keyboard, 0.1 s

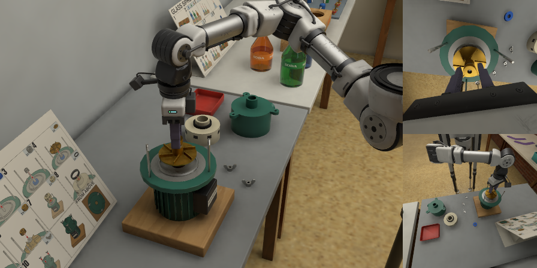R -64 600 849, -1 100 1, 2 -1 100, 35. Base. Camera 845, -1 57 82, 100 1 0

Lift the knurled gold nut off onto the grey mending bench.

> x35
